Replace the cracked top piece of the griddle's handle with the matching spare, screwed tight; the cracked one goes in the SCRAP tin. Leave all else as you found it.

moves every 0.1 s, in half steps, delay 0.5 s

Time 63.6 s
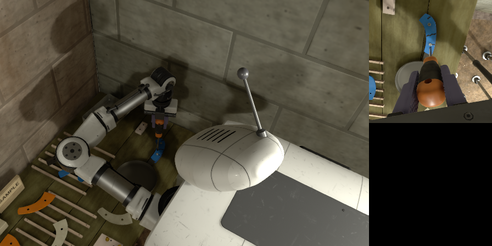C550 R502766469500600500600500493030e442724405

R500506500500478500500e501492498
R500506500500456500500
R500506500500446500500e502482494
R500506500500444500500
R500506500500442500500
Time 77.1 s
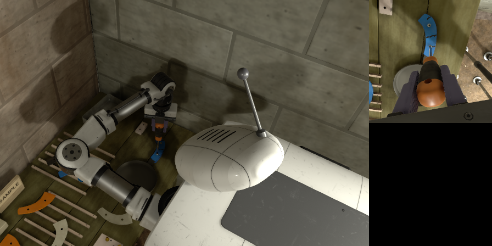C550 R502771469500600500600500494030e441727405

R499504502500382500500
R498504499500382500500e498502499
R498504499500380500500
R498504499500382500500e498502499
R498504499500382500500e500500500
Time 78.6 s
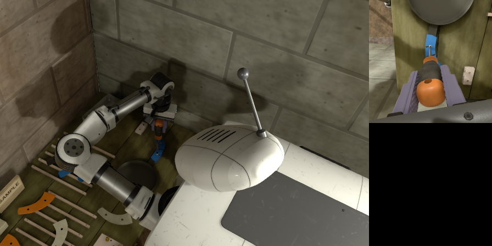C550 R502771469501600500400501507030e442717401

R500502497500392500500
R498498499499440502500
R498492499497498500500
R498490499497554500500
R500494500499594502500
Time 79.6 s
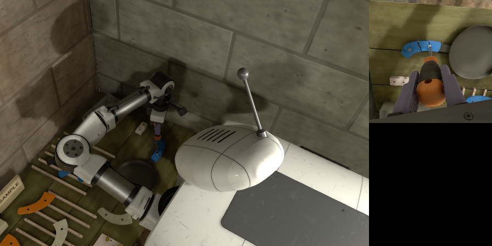C550 R501770469500600500475500403030e442719402

R500500500499614502500e502498501
R503500500499616502500e500504503
R502500501498616499500e502498501
R502500501498614499500e500500500
R500498500500614500500e501494498
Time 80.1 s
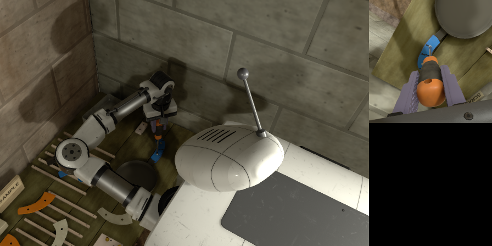C550 R501770469500600500404500473030e441727405

R501500498499616502500e500498500
R501500498499614502500e499510504
R502500501498614499500e500500500
R502500501498616499500e500500500
R501500498499616502500e500500500
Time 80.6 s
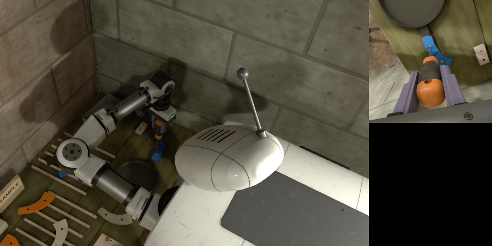C550 R502770469500600500430500571030e441727405

R501500498499614502500e501494498
R500500500500614500500e500508503
R500498500498614499500e500496497
R498500499497616500500e498496496
R498500499499608502500
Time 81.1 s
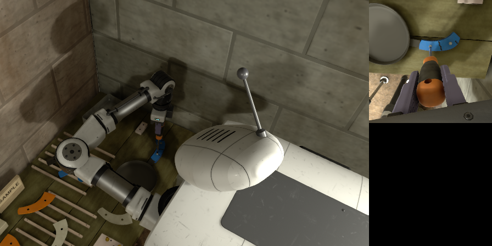C550 R502770469500600500528500596030e441727405

R501500498500568500500
hold
R500500500500504500500
hold
hold
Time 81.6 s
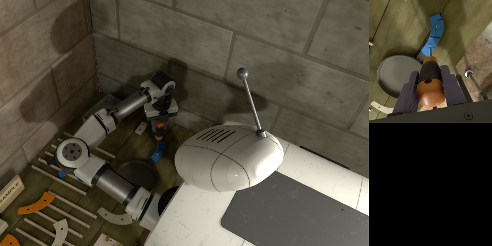C550 R502770469500600500598500522030e441726405

R502506501
R502510501500492500500e500498500
R502508501500452500500e501484496
R500504500501408498500e503470490
R500504500501388498500
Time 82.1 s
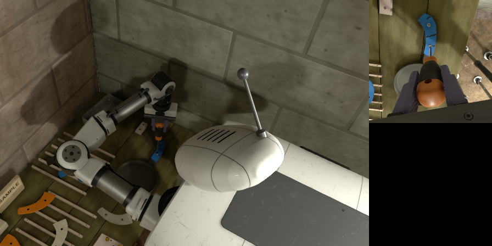C550 R502770469500600500600500492030e441730406

R499504502501384498500e504466488
R499504502501382498500
R499504502501382498500e509460486
R499504502501382498500e508474494
R500504500501382498500e503492497
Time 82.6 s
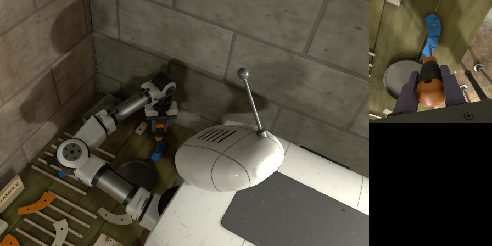C550 R502771469500600500597500526030e441726405

R500504500502382501500e499502502
R500504500502382501500e499504502
R497504500501382498500
R497504500501382498500e498504499
R497504500500382500500
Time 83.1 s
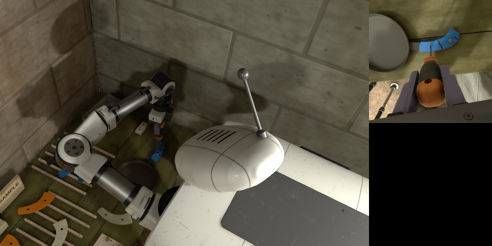C550 R502771469500600500523500597030e443718402

R498504499500382500500e499504502
R498504499502380501500
R498504499502382501500e499508502
R498504499500382500500
R498504499500382500500e498502499
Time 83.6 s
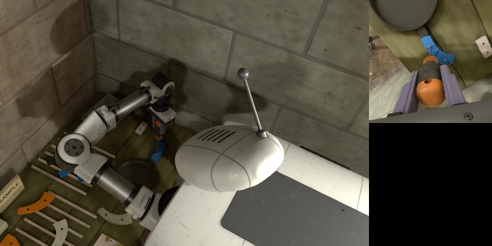C550 R502771469500600500425500566030e443717402

R498504499500382500500e498500499
R500504497500382500500e497506500
R500504497500382500500e498502499
R500502497500392500500
R498498499500440500500
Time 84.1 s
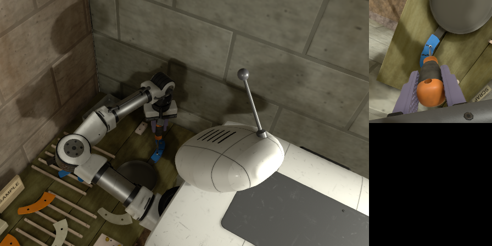C550 R502771469500600500406500465030e443717401

R498492499497498500500
R498490499497554500500
R500494500499594502500e493530512
R499500502500612500500e495524509
R500500503497614500500e496518507
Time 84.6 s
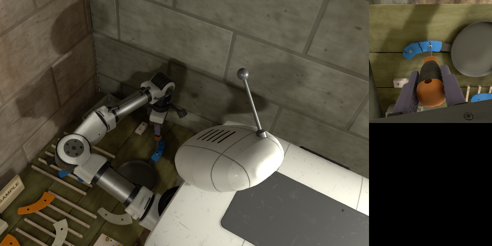C550 R502771469500600501485501401030e443716401

R500500503499614502500
R502500501500614500500
R500500500497614500500e495528509
R500500500499614502500e502498501
R502500501499616502500e500498500
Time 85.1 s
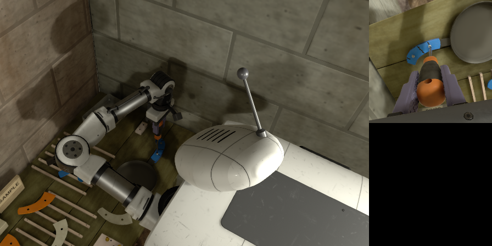C550 R501770469500600500438500421030e442720402

R502500501498616499500e500498500
R502500501498614499500e500498500
R500500500499614502500e499506502
R501500498499616502500e500500500
R503500500498616499500e500500500
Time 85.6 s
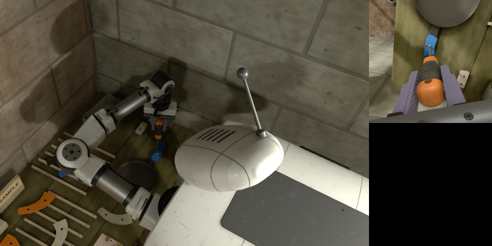C550 R501770469500600500401500515030e441726405

R502498501498614499500e500500500
R500500500500614500500e501496498
R500500500499614502500
R501500498499614502500e500498500
R501500498498616499500e500496497
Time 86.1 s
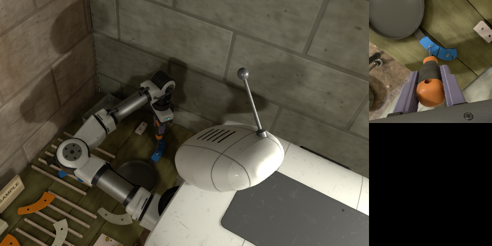C550 R502770469500600500466500594030e441727405

R498498499498616499500e498502499
R500500500498614499500e500496497
R500500500500606500500
R501500498500568500500e500508503
R500500500500526500500
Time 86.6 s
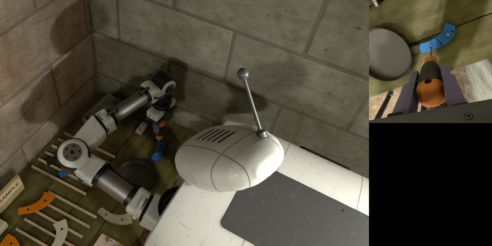C550 R502770469500600500565500576030e441727406

hold
hold
R500506500
R499512502500492500500
R499510502500452500500
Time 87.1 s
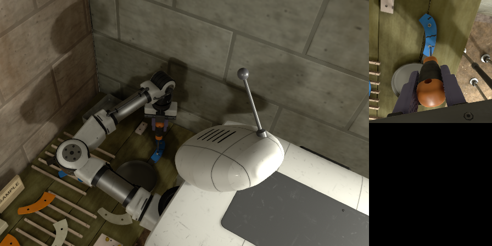C550 R502770469500600500600500494030e441728405

R500504500500410500500e504474493
R500504500501388498500
R500504500503382500500e506462487
R499504502500380500500
R499504502500382500500e509460489
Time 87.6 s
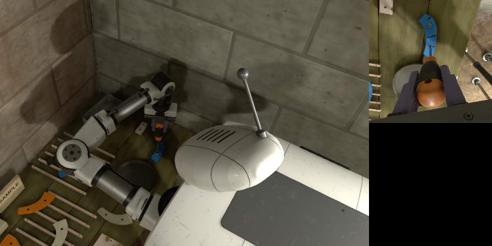C550 R502771469500600500600500498030e441728405

R499504502502382501500e504484495
R500504500503382500500
R499504502503382500500e499508502
R499504502502382501500
R499504502502382501500e499504502
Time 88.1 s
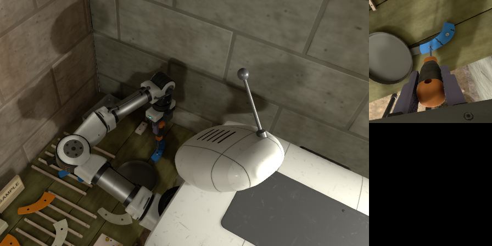C550 R502771469500600500553500585030e442720403

R498504499503382500500
R498504499503382500500e496508499
R497504500502382501500
R497504500500382500500e500500500
R498504499500380500500e498502499
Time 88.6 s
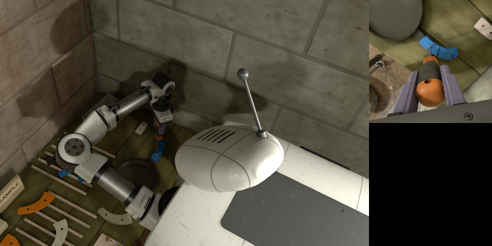C550 R502771469500600500450500587030e443717402

R498504499502382501500e498504499
R498504499502382501500e498502499
R498504499500382500500
R498504499500382500500e498500499
R500504497500382500500e498502499
